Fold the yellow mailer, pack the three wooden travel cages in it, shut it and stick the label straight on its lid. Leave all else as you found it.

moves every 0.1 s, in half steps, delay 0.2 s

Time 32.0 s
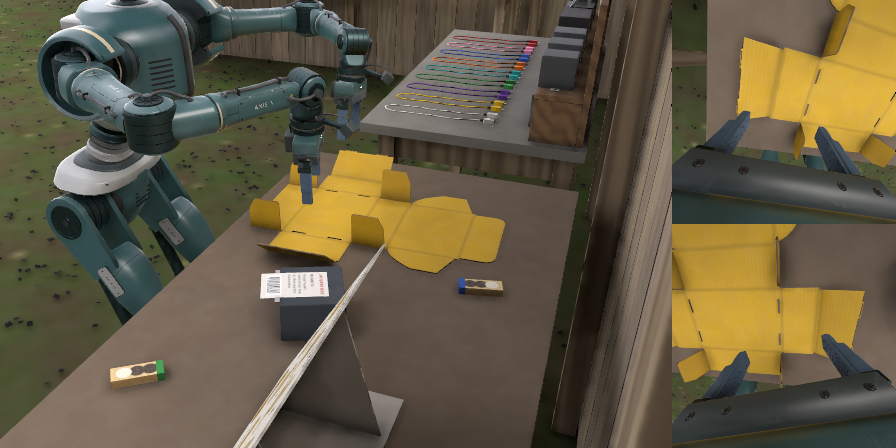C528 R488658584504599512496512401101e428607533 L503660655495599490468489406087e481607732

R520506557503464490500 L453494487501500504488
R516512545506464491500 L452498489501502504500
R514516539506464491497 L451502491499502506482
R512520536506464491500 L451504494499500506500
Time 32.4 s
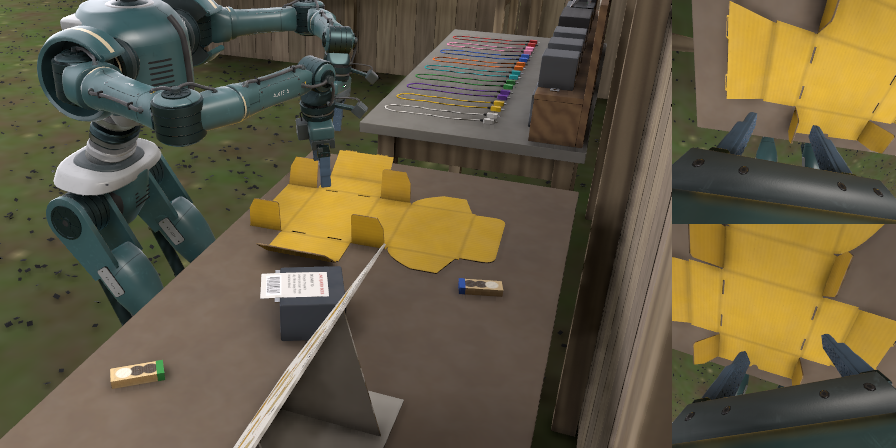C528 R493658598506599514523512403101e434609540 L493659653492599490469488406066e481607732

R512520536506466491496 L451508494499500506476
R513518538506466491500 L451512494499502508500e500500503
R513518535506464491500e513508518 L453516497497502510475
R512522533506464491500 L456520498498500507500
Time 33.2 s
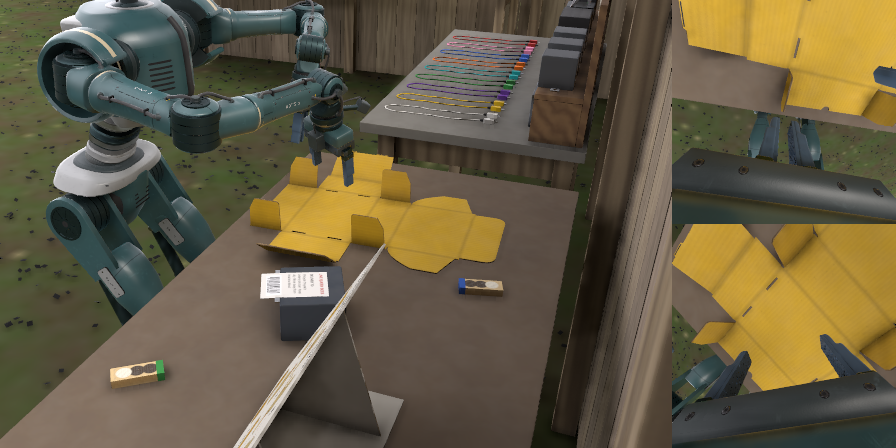C528 R498667613509596525570512429096e439616547 L473665651482598488469483407005e480610733

R508548524503464488500 L476542501496500505500
R506550525503464488500 L481544502497500502500
R508548524502466486500 L486544501
R507540520502472489500 L490538500497500500500
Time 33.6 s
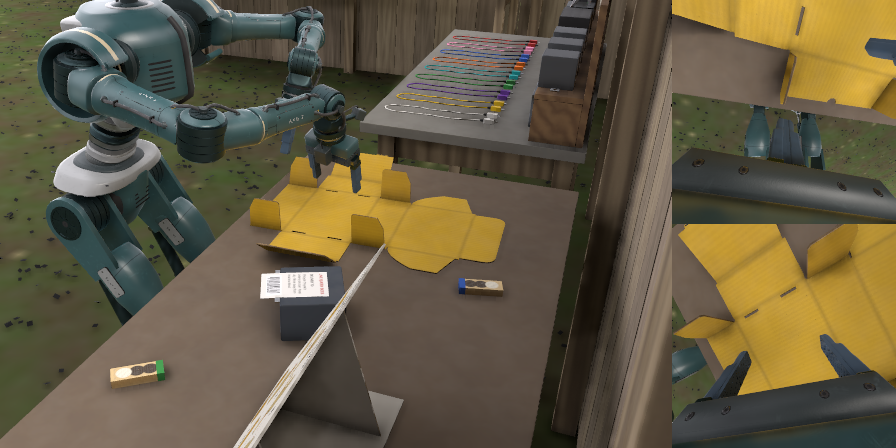C528 R500677618510595530587507450096e440622551 L467673651478597486469480407000e479615734

R506534515501478492500 L493532500
R503530510 L499530498498500501500
R501530504 L506530498
R500524500500500500500 L506522498
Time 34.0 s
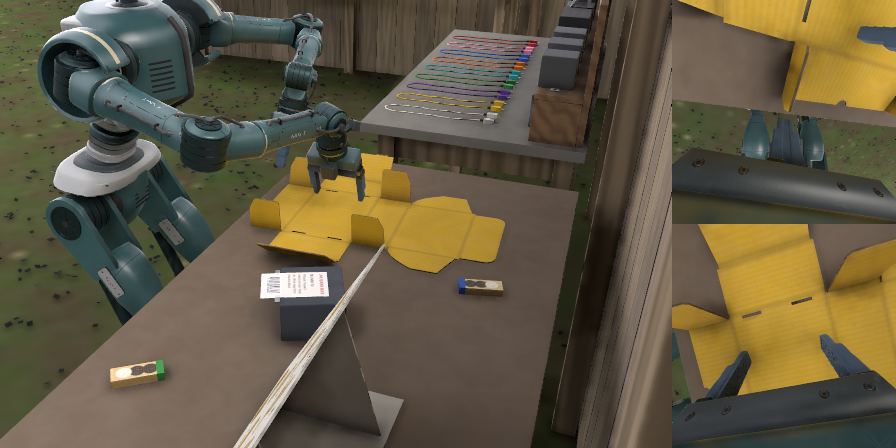C528 R501685622511594534595500468096e440627554 L465680651478596485469478407000e479619734

R500518500e500500503 L504512499
hold
L500502500
L502502499
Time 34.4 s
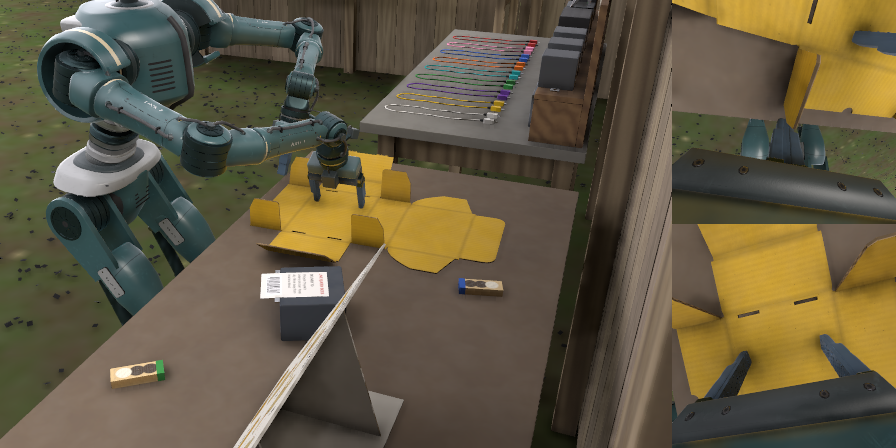C528 R502689623511593534595500468096e440627554 L466684651478596484469478408000e479620734

hold
R499510498
R500514500 L507498502
R500518500 L512496503502502499500
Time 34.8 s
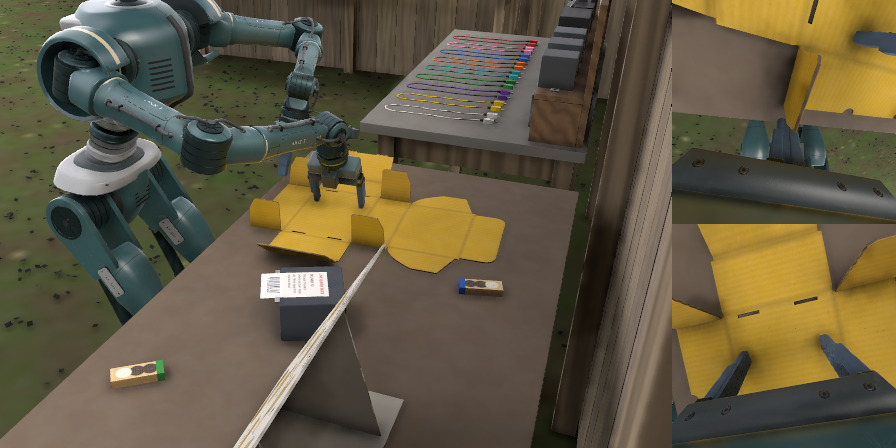C528 R502689623511593534595500468096e440627554 L466685651478596484469478408000e479620734

L520488500
L524480495
L524472492
L527464490
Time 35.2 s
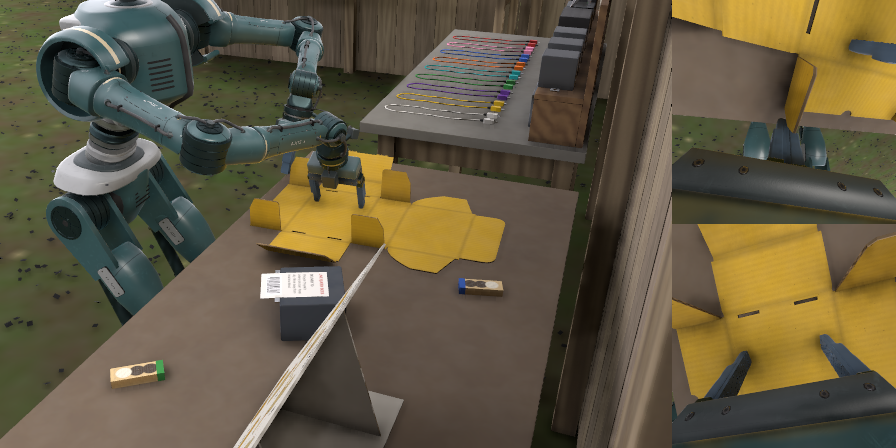C528 R502689623511593534595500468096e440628554 L469682651478596485468479408000e479619733

L536462488
L543462488
L549466486
L554474482e511480482
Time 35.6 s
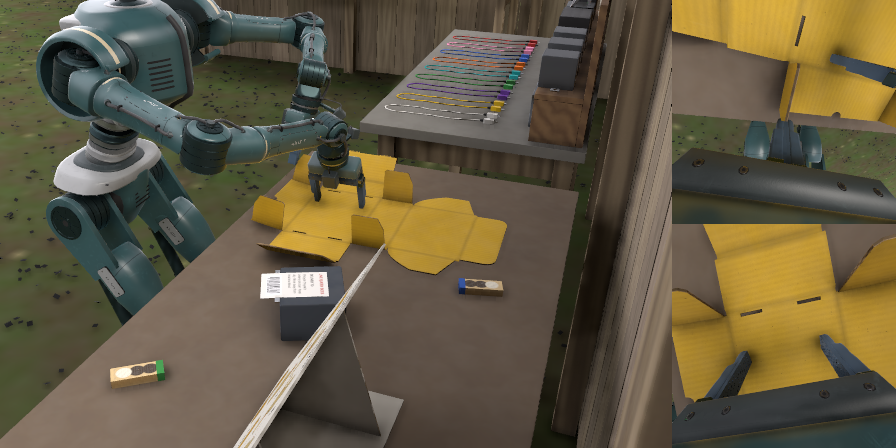C528 R502689623511593534595500468095e440628554 L474674649477596486468479408000e480616732

L560484480
L563492481
L561504482
L557514483
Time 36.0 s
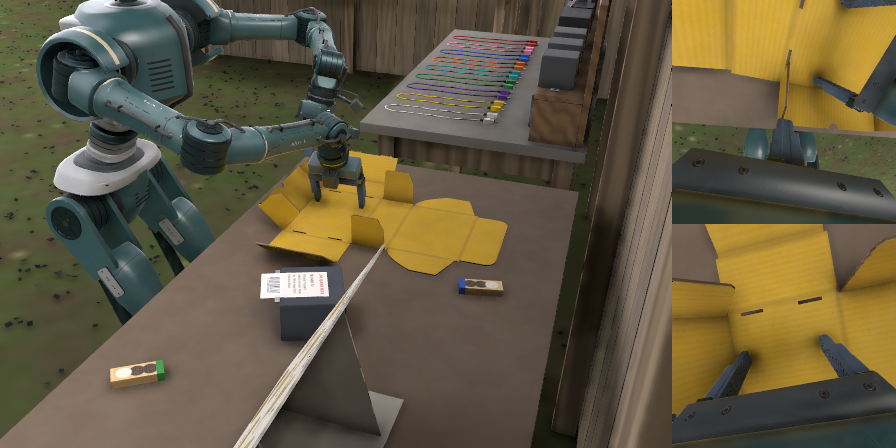C528 R502689623511593534595500468095e440628554 L485669645477596486468479408000e483613727

L549524486
L540526490
L510510500
L486490508500500500500
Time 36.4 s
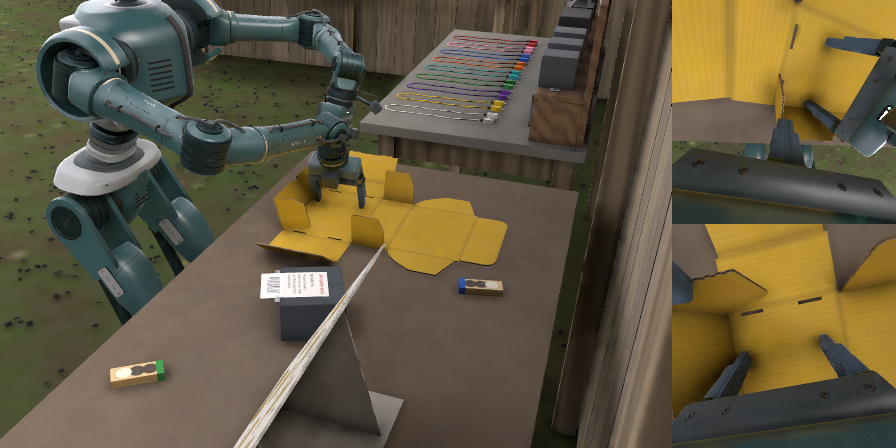C528 R502689623511593534595500468095e440628554 L495671641478596485468478408000e485614722

L507468500499498496500
L546460485498498491500
L581474472496498488500
L596494468495496486500e512492456
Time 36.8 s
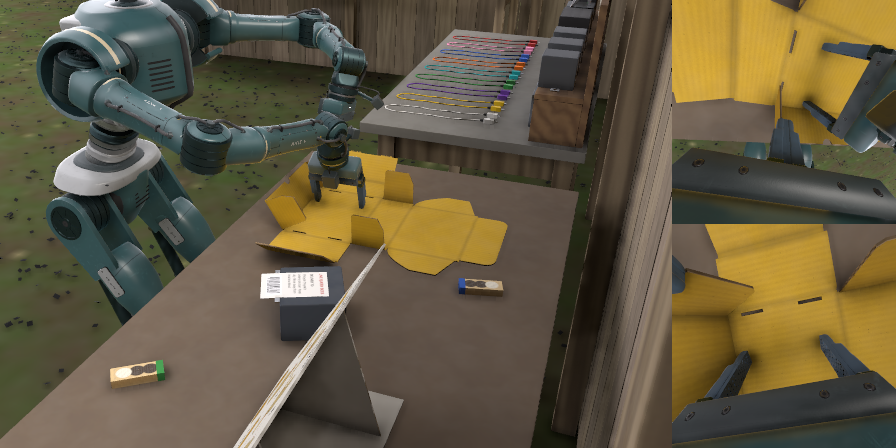C528 R502689623511593534595500468095e440628554 L498665641482597484468479408000e485612721

L602504466494496485500e511494452
L604504465495496484500e511494444
L607506466495496484500e509498441
L607506466495496484500
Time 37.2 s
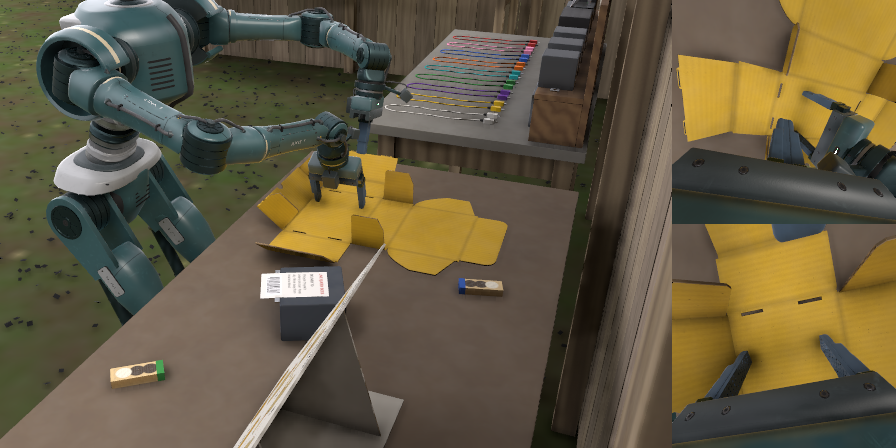C528 R502689623511593534595500468095e440627554 L519664634492598480468479408000e487610711

L607506466494496482500
L602512466495496484500
L586540471495498486500
L566566478497498490500
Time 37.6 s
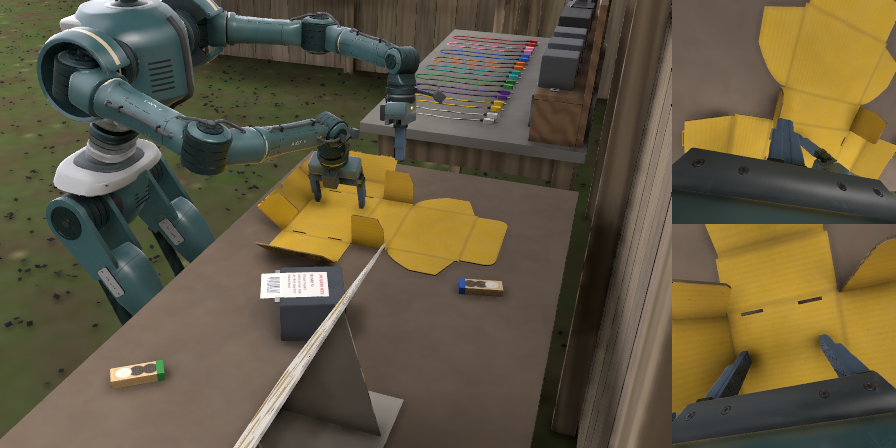C528 R502689623511593534595500468095e440628554 L540665626503597477469479408000e488611695

L542574489
L518568494
L500556500
L491542504
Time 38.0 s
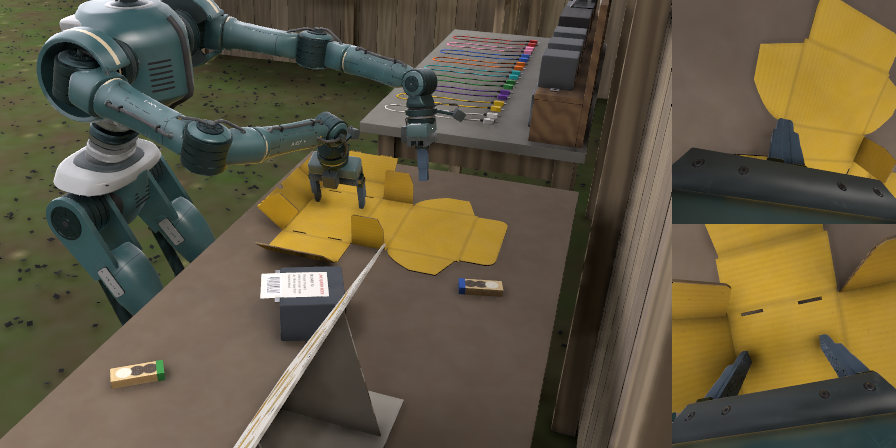C528 R502689623511593534595500468095e440628554 L549679623507597475468479408000e486618682

L491524504
L497510502
hold
hold
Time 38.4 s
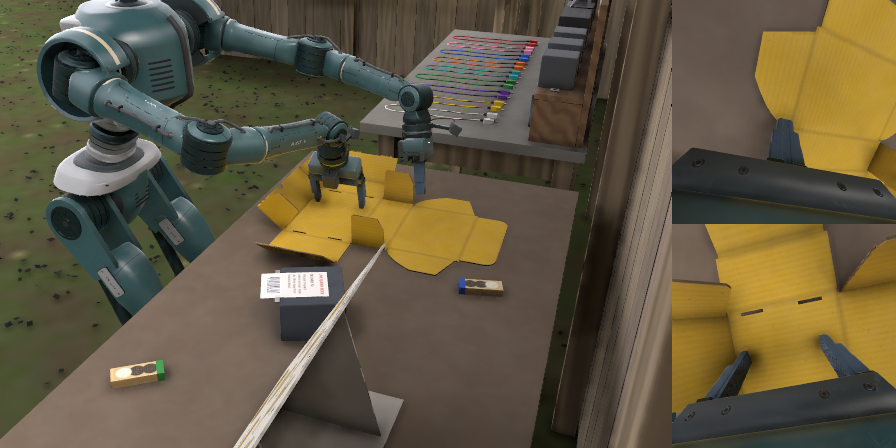C528 R502689623511593534595500468095e440628554 L548684623508597475468479408000e486621684

hold
hold
L503502500
hold
L502502499
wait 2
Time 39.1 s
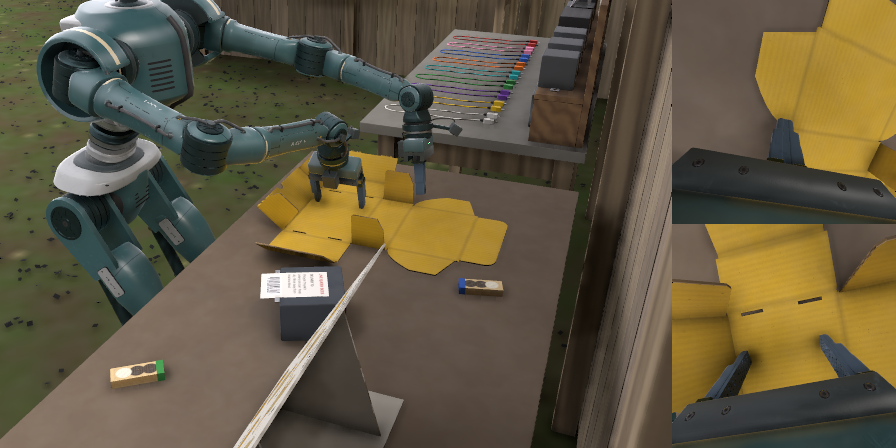C528 R502689623511593534595500468095e440628554 L548684623508597475468479408000e486621684

L499502496500504500500
L495500494500506500500
L488494497e505488516
L484484505500502500500e507484537
L479472508
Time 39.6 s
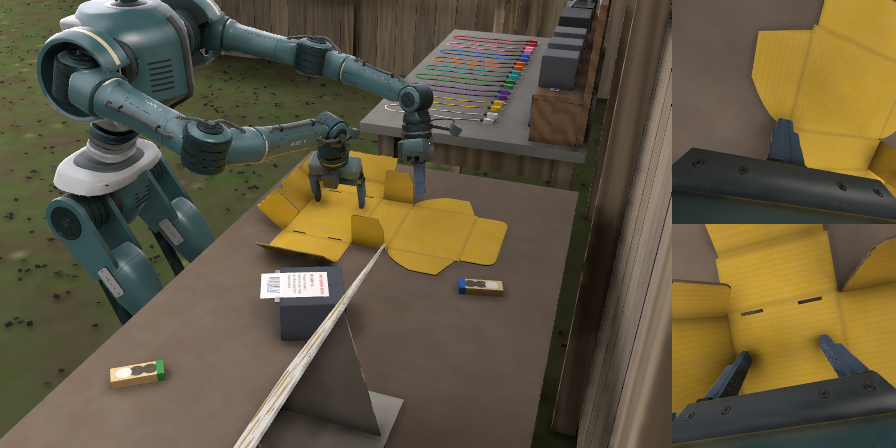C528 R502689623511593534595500468095e440628554 L547684623507597475466479408000e486621684

L476466511
L468462511
L462466513
L456472515
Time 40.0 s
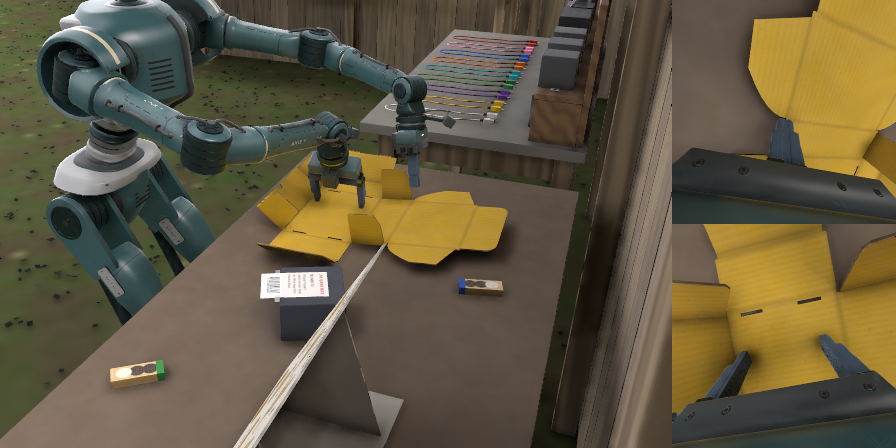C528 R502689623511593534595500469096e440628554 L543677624508596475465479409000e488616695

L452478519
L444486522
L442498523
L444508522e495494544
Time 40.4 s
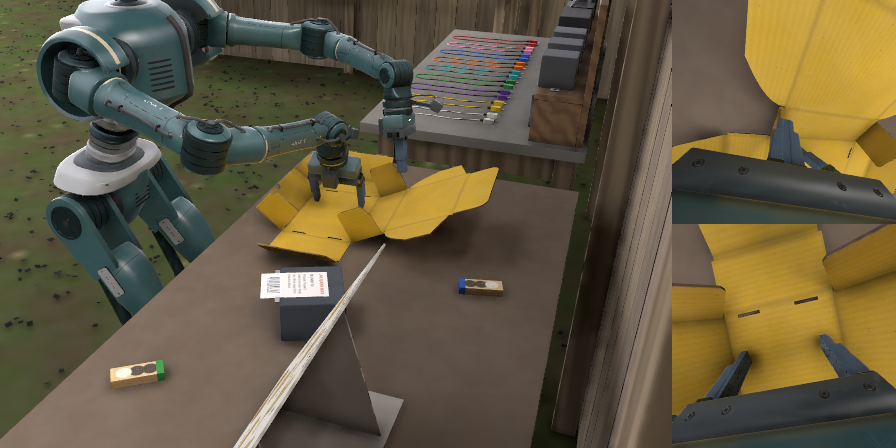C528 R502689623511593534595500469096e440628554 L534670627509596474465479409000e488613706

L448518521
L459524518
R500512497500502500493 L471528514
R500478493496506501500 L484528509
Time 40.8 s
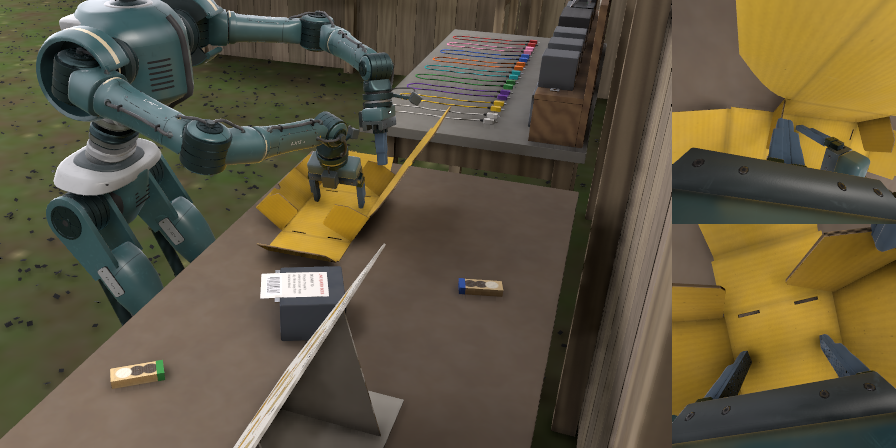C528 R502689623511593534595500469096e440628554 L523669631508596474465478409000e487612714

R498440484491508502486 L492528506
R483414470487508502500
R462420456482504506491
R449432445479502508500
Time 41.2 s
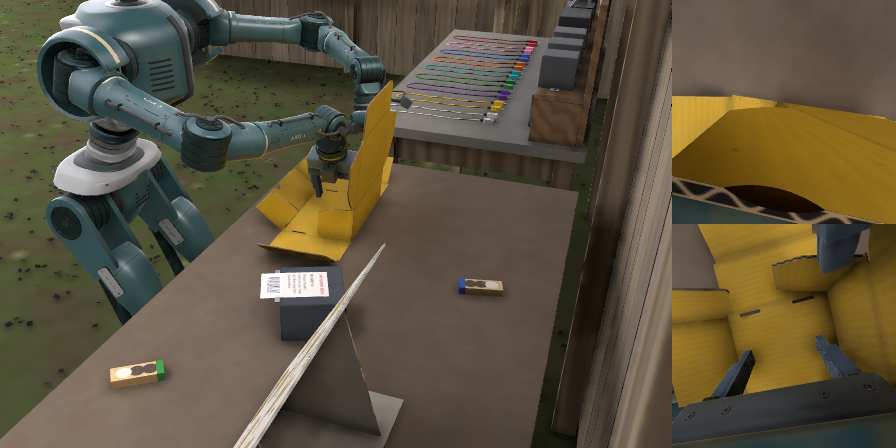C528 R501681620511595530594500465079e440621551 L520672633508596474465478409000e486613716

R440442443477500509495e480448460
R427458442477500509500e472456456
R420474442479500508496e469464455
R417486439479500508500
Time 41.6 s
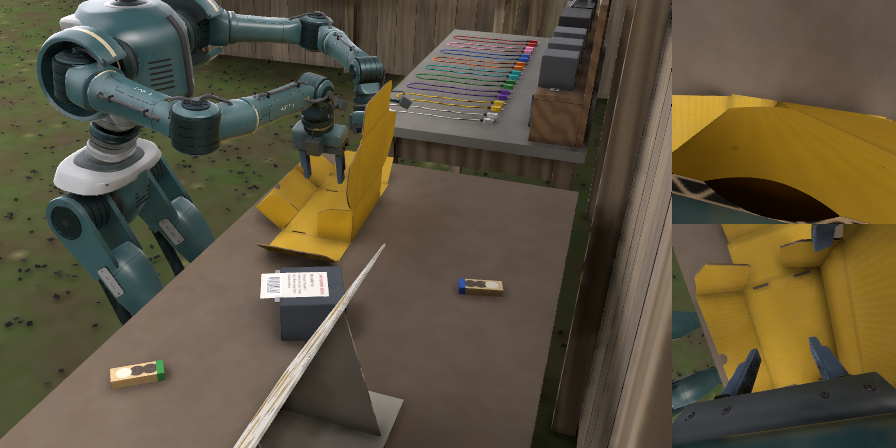C528 R489667609507599515593499464066e436611543 L520672633508596474465478409000e486613716

R421494437480500507500
R443504440488500504500
R465516449
R485516469
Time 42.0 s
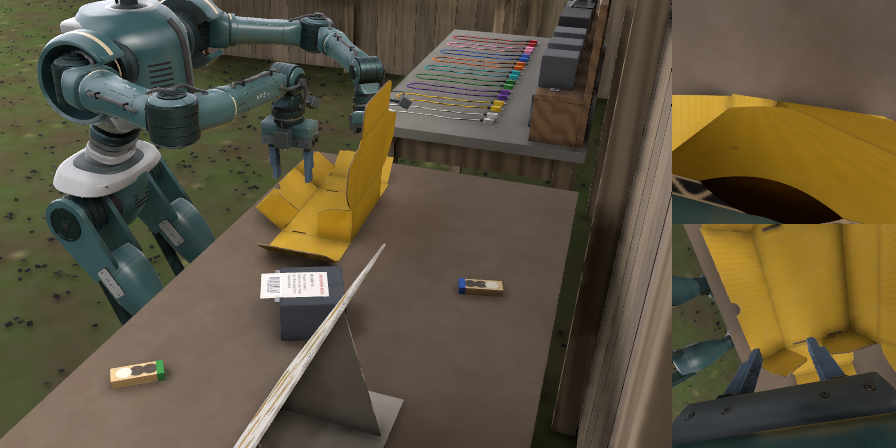C528 R474664598503600502593498464062e430607535 L520672633507596474465478409000e486614716

R496508488
R502502499498500501500
hold
R502502499
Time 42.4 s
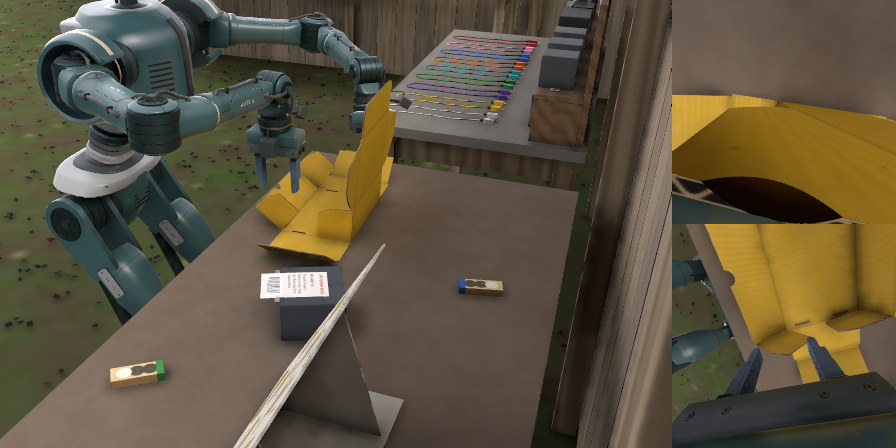C528 R469666591502600500593498464062e424608530 L520672633507596474465478409000e486614716

R502514493498496501500 L500520503
R507526490500492503500 L497524502
R511528492 L495526504
R515522494 L495526504
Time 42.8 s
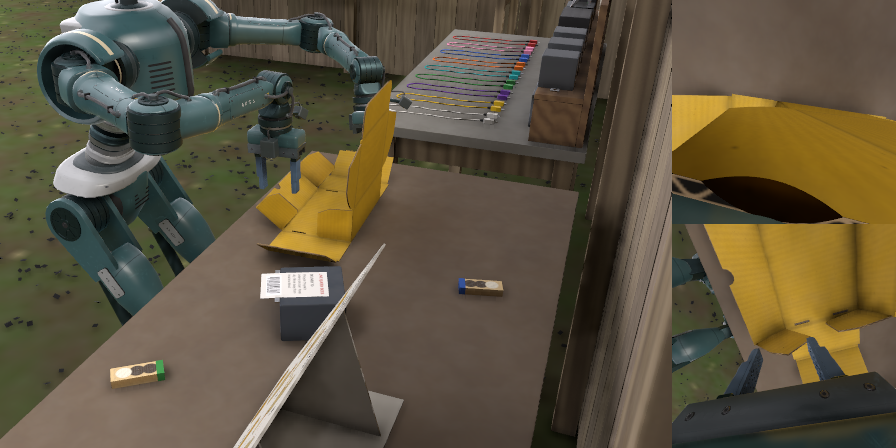C528 R470668590502600499594498466062e424610530 L519672633508596474465478409000e486614716

R524510492 L498526504
R536500488
R542502486499500498500
R544506485
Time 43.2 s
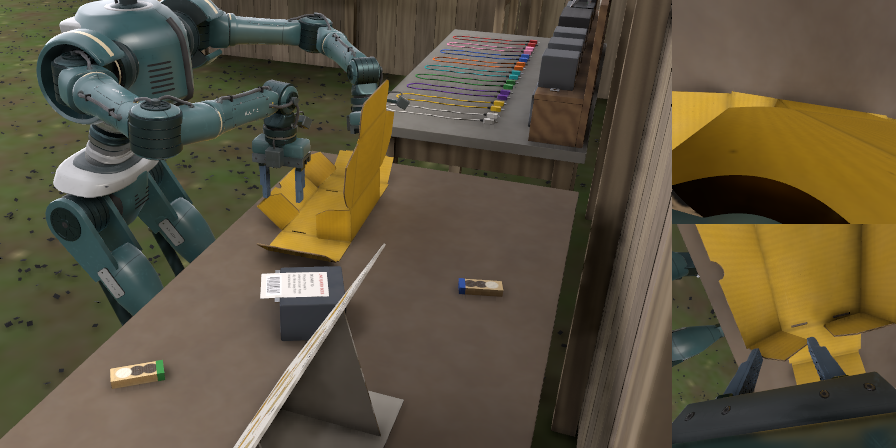C528 R473670589501600500595499468063e426611531 L518672633508596474465478409000e486614717

R542510486
R541516485
R539522486
R538524487
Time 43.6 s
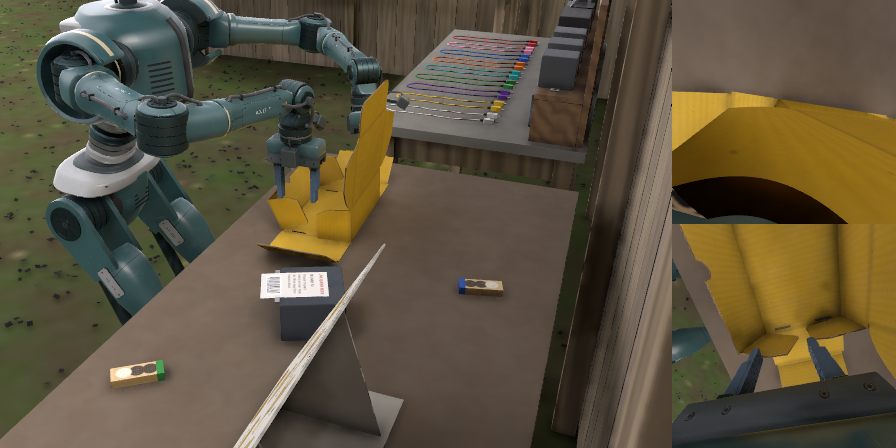C528 R481670586501600499595499468062e428611534 L518672633508596474465478409000e486614717

R533522491500500500500
R527520493501500502500
R516514495
R510512497
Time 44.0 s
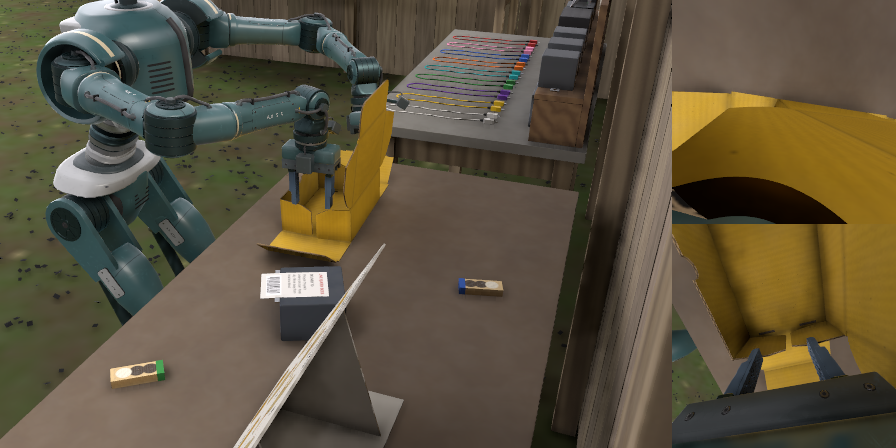C528 R488672584500600500595500468063e431612536 L518672633508596474465478409000e486614717

R509512498
hold
L501522502
R507514500 L502502506504500499500
L501482514505500496500
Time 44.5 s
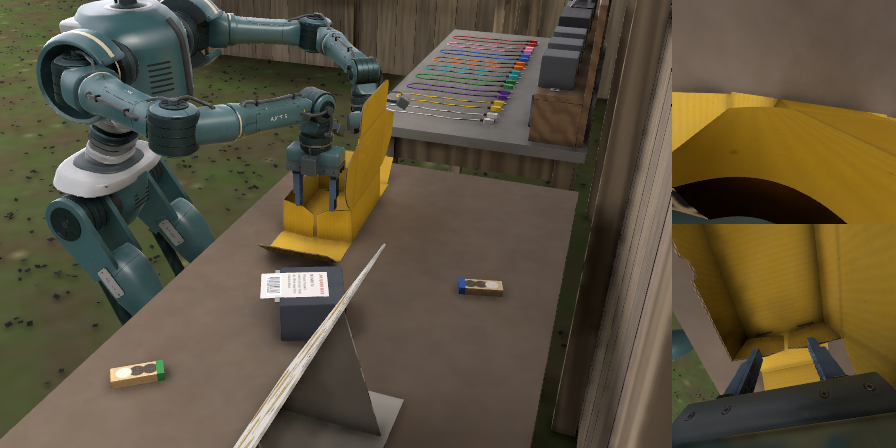C528 R489672583499600500595501468063e431612537 L518672633508596474465478409000e486614717

R504516499 L500472537506496485500
L501472559508494474500
L501482572510494470500
L503490575510494470500
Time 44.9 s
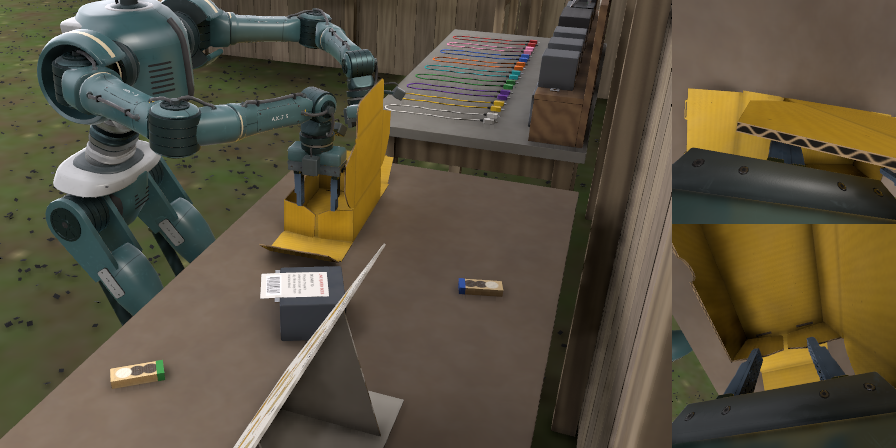C528 R490672583500600500595500468063e431612537 L518667641519596478465486407000e484611724

L510498580508494474500e471488564
Re500500500 L514510586503494480500
L522524586496496491500
L526534585492498499500
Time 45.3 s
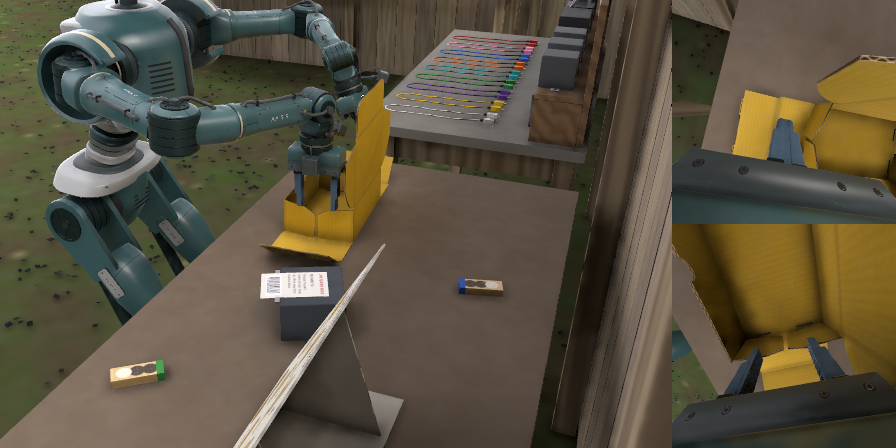C528 R490672583500600500595500468063e431612537 L520667658538591484468497405000e478609738

L527546580488500504500
L525554571485500506500
L520570550479500508500
L512578526473500507500
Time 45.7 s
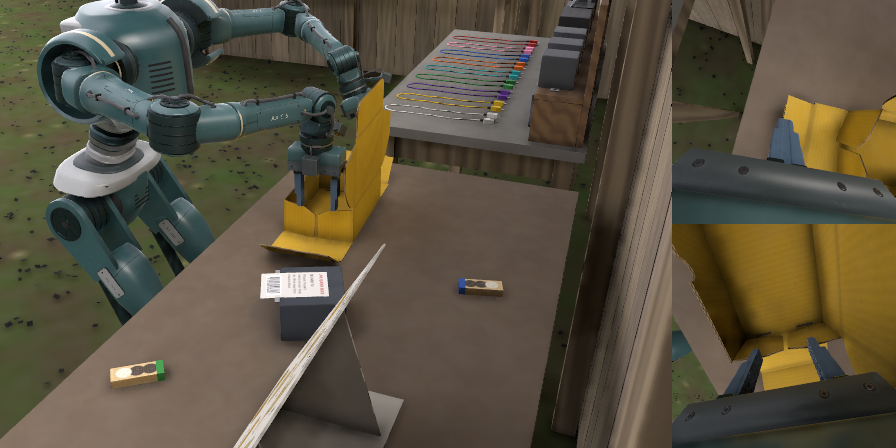C528 R490672583500600500595500468063e431612537 L525675674537590476469488406000e468612751

L497558482469500508500
L483526440466500511500
L476504413464500512500e514512485
L473494410467500512500
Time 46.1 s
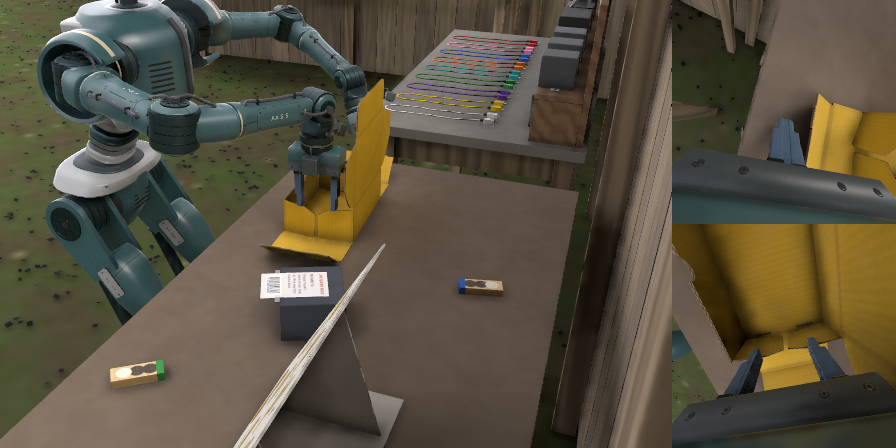C528 R490672583500600500595500468063e431612537 L524687672530585457470465411000e465617753

L477474432479500508500
L486454458492502503512
L492444469504502499500
L490448463512500496523
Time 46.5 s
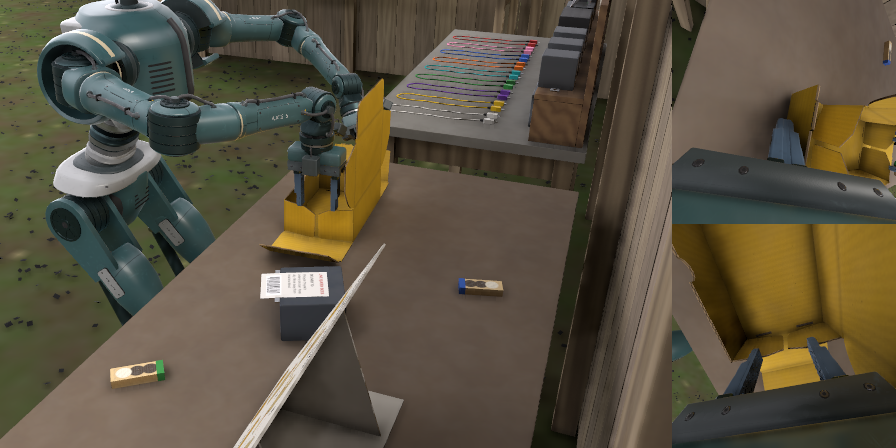C528 R490672583500600500595500468064e431612537 L519682658526579444473450418003e467618751

L485454454522500493500
L482460446530502490521
L484468445536500488500
L484476445536500488520e554472412
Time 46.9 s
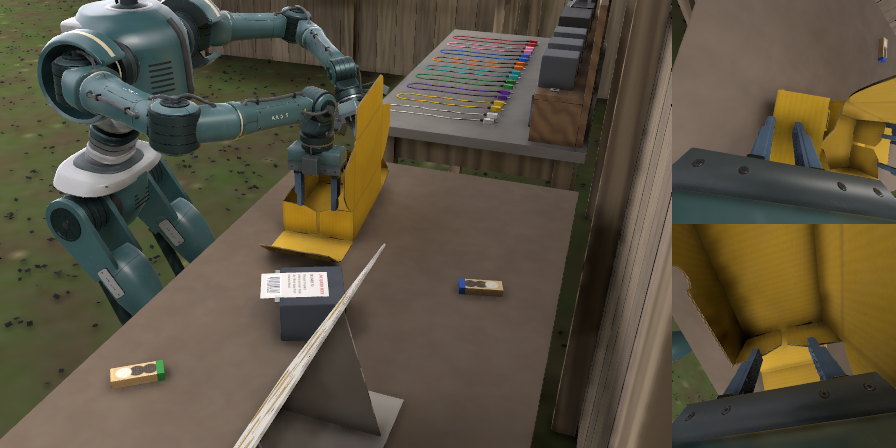C528 R490672584500600500595500468063e431612537 L516671650529585456470464412034e474614744

L484482445538500487500
L484490445536500488517
L485504446527498493500
L487520452516500495500
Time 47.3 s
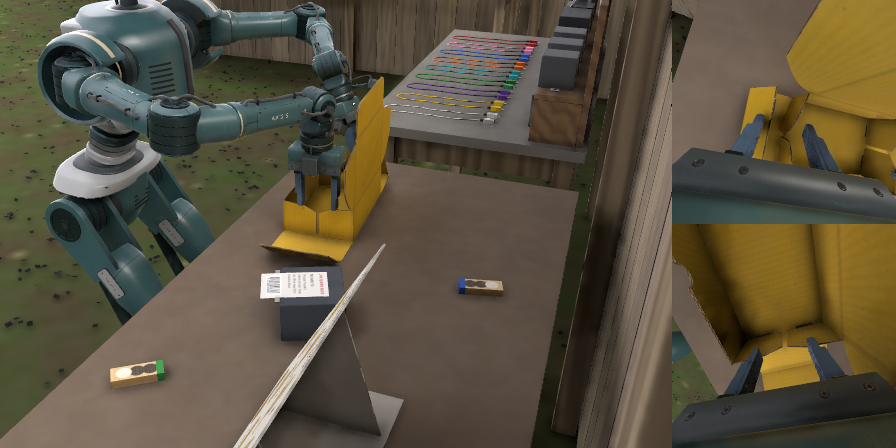C528 R490672584500600500595500468063e431612537 L513667639538590479468491406063e484609725

L491538472508500497496
L497552490504500499485
L500556497
L502554499500500500486e500522493
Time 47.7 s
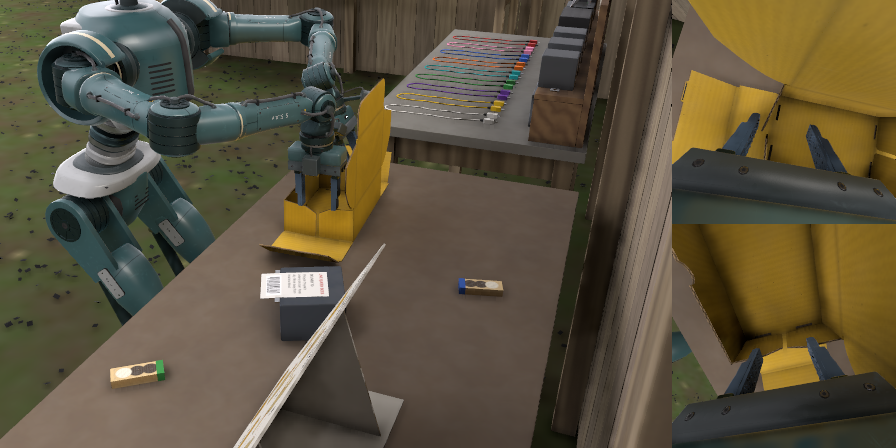C528 R490672584501600500595499468062e431612537 L511674632540591487468500405057e487612714

L503550500e499516496
L503542500500500500494
L501536502
L500530503500500500489
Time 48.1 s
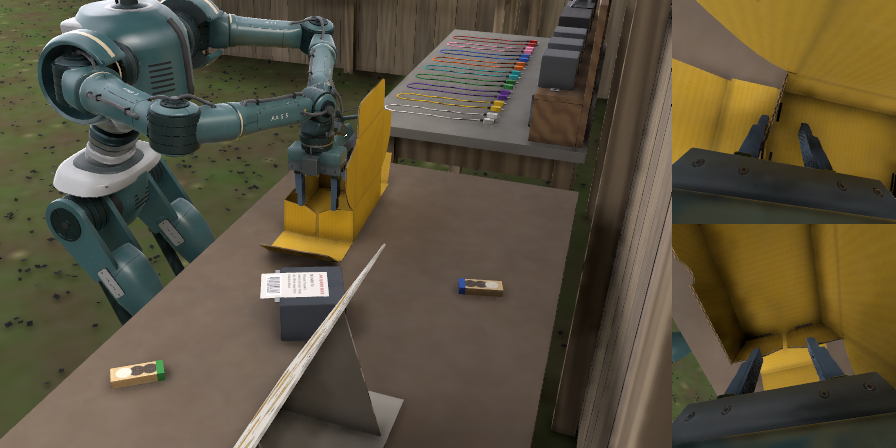C528 R490672584501600500595499468062e431612537 L511684632540591487468500405037e487616713

L500522507
L498514511503500500484
L500508513506500501500
L498506511504500499483
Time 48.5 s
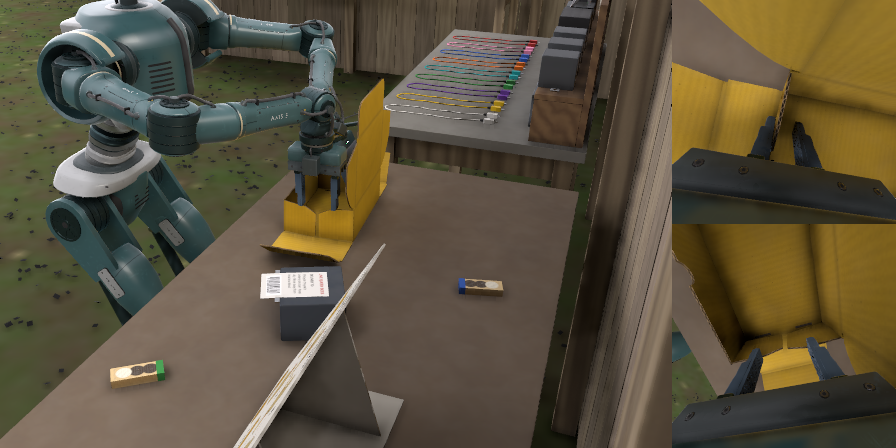C528 R490672584501600500595499468062e431612537 L512687634541590487469501405017e487617713

L500502510504500499500
L500502507
L502502506
R499516498
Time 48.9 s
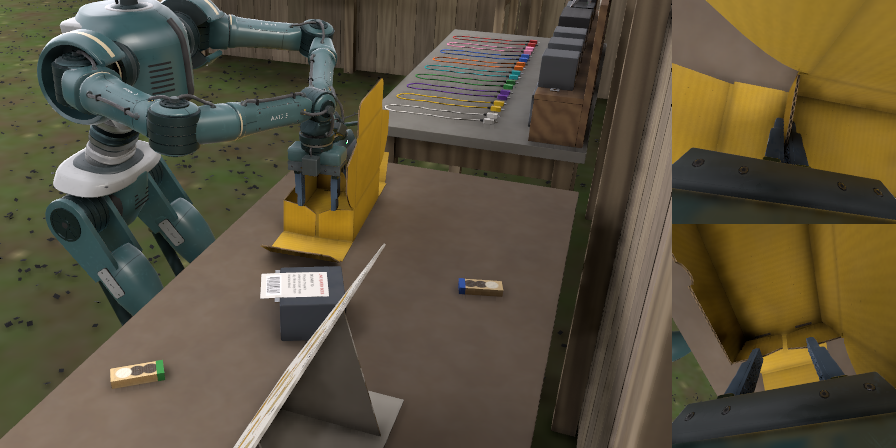C528 R490672584501600500595499468062e431612537 L512686635541591489468503405003e486617714

hold
hold
L500504503506500498521
hold
hold
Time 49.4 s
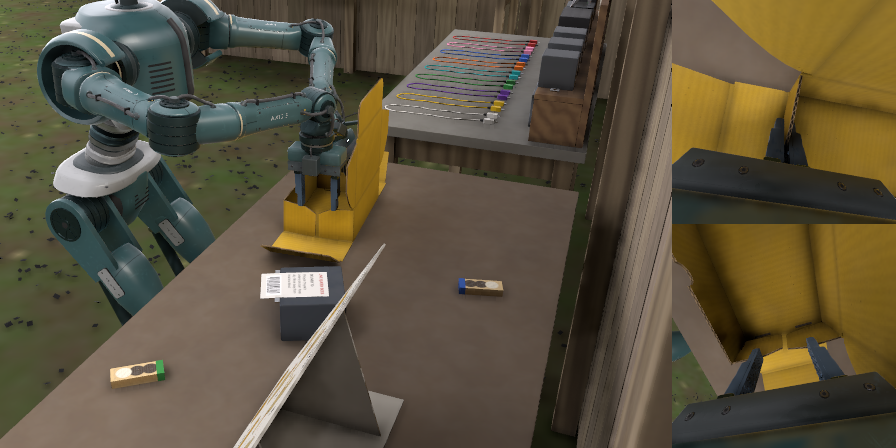C528 R490672584501600500595499468062e431612537 L512686635541591488468502405003e486617715

L502502499
hold
hold
L502486499498498501500
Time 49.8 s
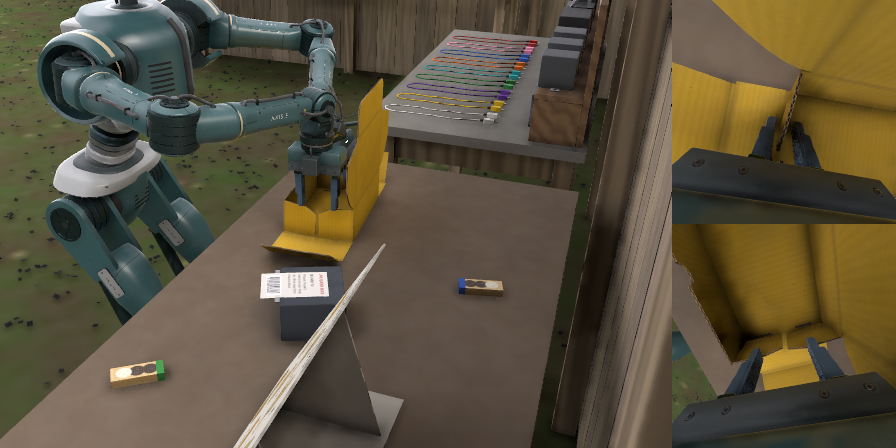C528 R490672584501600500595499468062e431612537 L512687636541591490468504405024e486617714

L502460499492500503500
L502430499490500503500
L502408499490500503500e496458525
Re501504502 L507414512486500505503e489460546
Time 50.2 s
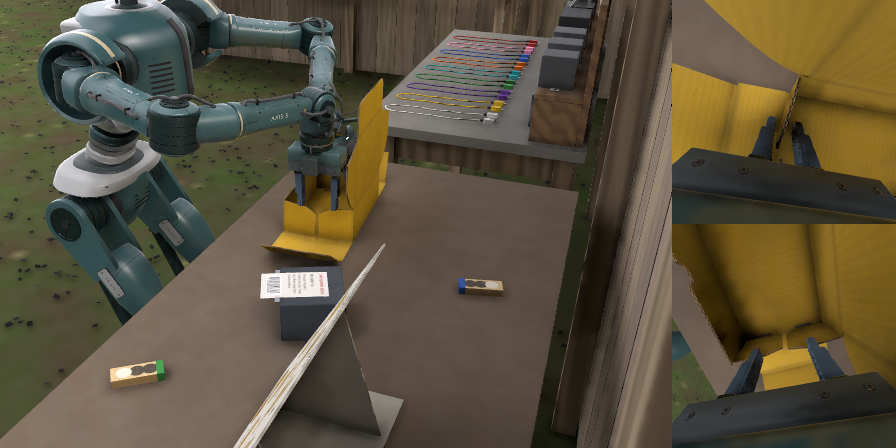C528 R490672584501600500595499468062e431612537 L512681636540591487468501405024e486614717

L514438539476500508500e474478582
L521466562468500511500
L527482570464500512500
L528496571464500512503
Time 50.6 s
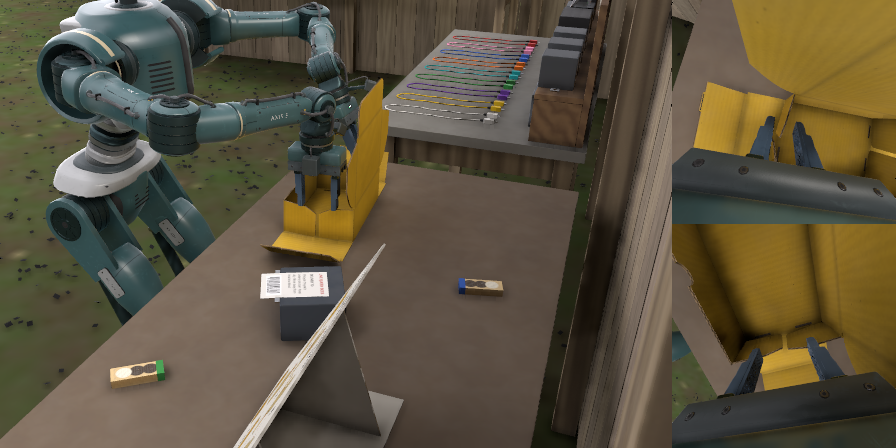C528 R490672584501600500595499468062e431612537 L513666641536590475469486406027e481609732

L526506575466500511500
L526514575466502511500
L526522575464502512500
L526528568468500511500
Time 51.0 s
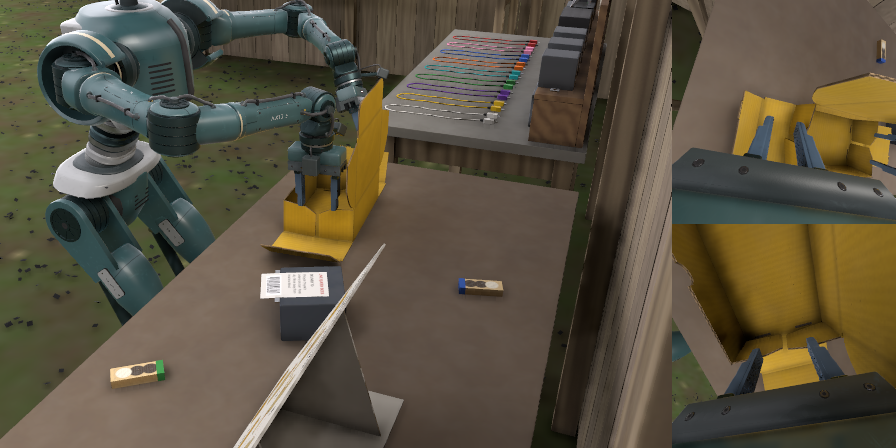C528 R490672584501600500595499468062e431612537 L519665657529583452471460413030e467613752

L522534556474498509500
L515528534484500505500
L506516515
Le502494499
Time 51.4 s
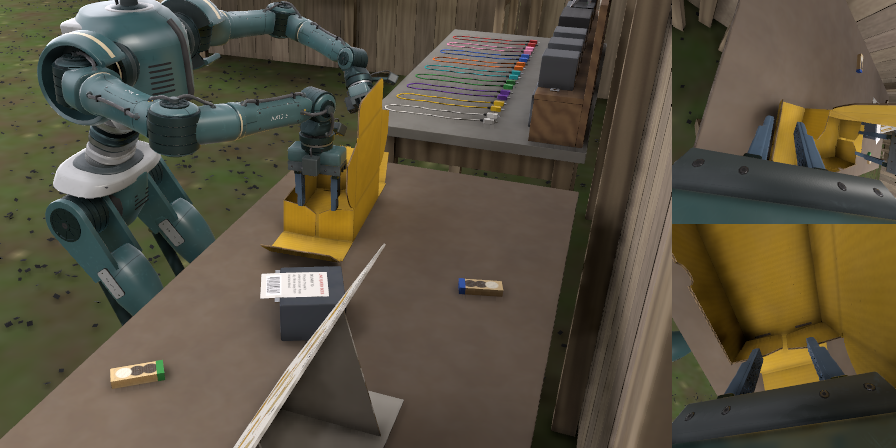C528 R490672584501600500595499468062e431612537 L523671670523572435475440424030e459616759

L502502499500500500500
hold
hold
R499520498 L485512484509498498494
